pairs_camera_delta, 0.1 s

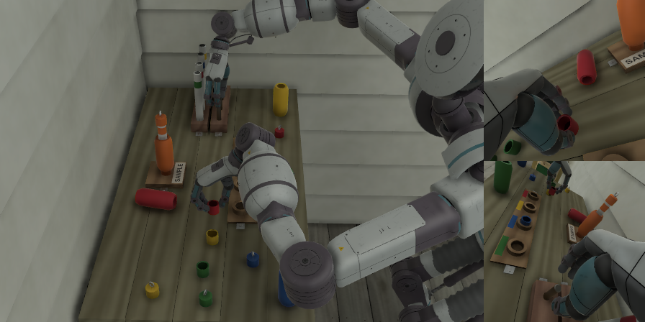R -83 -225 2152, 0 80 59, -37 55 -75, 47, tips 21 24 154, 34 91 155, 9 91 154. L -82 122 1766, 0 80 60, 99 -9 12, 25, tips 21 -35 153, 34 -81 155, 9 -81 154. Base. Camera 1240, 0 -80 -60

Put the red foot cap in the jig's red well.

R: position x=+0 y=+0 z=+0 rotation rx=+0.2 ry=+0.1 rz=+0.0 grip=+1 thumb thumb_x=+0 thumb_y=+0 thumb_z=+0 index index_x=+0 index_y=+0 index_z=+0 middle middle_x=+0 middle_y=+0 middle_z=+0 | L: position x=+44 y=-19 z=+21 rotation rx=-0.1 ry=+5.1 rz=+3.3 grip=-14 thumb thumb_x=+1 thumb_y=-10 thumb_z=-2 index index_x=-1 index_y=+5 index_z=-1 middle middle_x=+0 middle_y=+5 middle_z=-2
